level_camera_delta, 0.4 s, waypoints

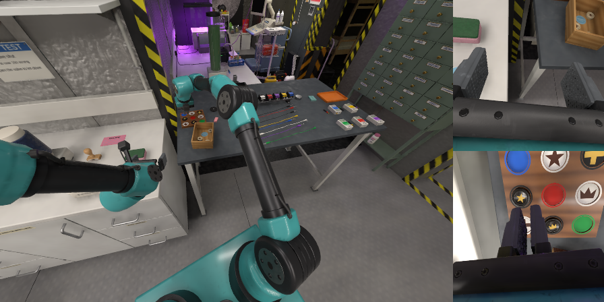R -247 522 791, -16 94 30, 93 4 37, 9. L -294 455 361, -8 39 92, 100 0 9, 94. Camera 604, 0 75 66, 100 0 0

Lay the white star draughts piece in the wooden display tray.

R633501403466539490491 L500500500
